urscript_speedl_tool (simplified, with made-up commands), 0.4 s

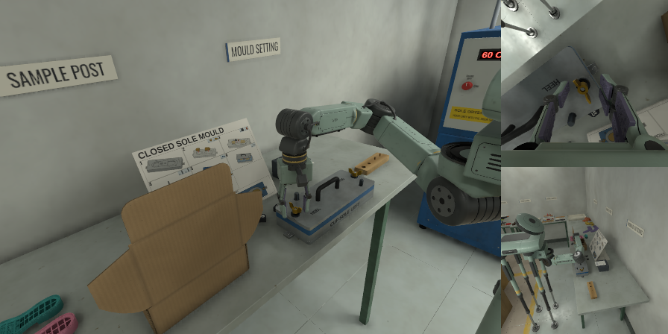R 88 443 619, -1 100 0, -99 -1 -10, 52. Base. Camera 531, -4 44 90, 100 9 0

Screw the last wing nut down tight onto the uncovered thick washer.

speedl(in_tool([0.045, 0.098, -0.010, 0.00, 0.00, 0.00]), a=5)
rq_move(148)
set_base([0.000, 0.000, 0.000])
